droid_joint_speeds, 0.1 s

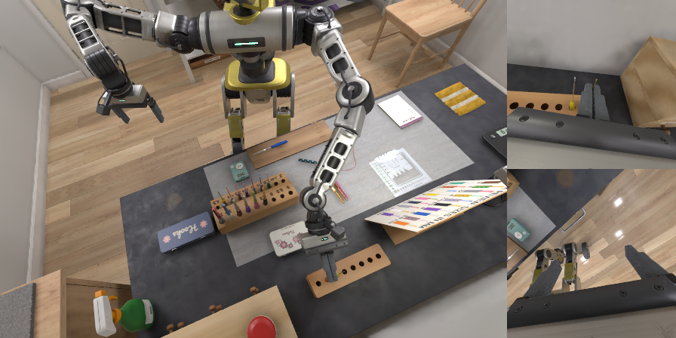R joints -7 112 19 123 -66 87 -143, 323 -336 254, 0 0 -100, 0 -100 0, 110. L joints 87 19 -118 51 34 -41 94, 753 243 121, 84 24 -48, 28 -96 1, 1. Torso joints 350. Base. Camera 822 113 835, -47 -12 -87, -6 99 -10

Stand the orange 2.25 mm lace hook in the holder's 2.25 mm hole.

[0.00, 0.00, 0.00, 0.00, 0.00, 0.00, 0.00, 0.00, 0.05, 0.05, 0.01, 0.11, 0.00, -0.06, 0.00, 1.00, 0.000, 0.000, 0.000, 0.00]
